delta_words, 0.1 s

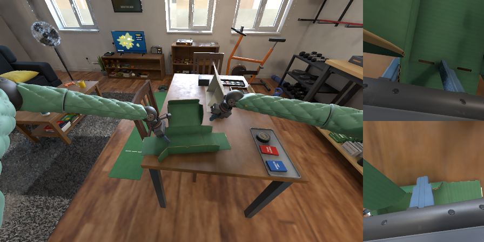R 191 539 649, -38 88 29, 92 38 7, 0. L -86 624 574, 44 90 5, 7 2 -100, 62. Base. Head 0 40. Camera 642, 0 65 76, 100 0 0

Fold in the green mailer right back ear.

R left 3 down 37 away 6 ccw 1 open 1 L right 1 down 4 tipaway 1 close 1 B500500500
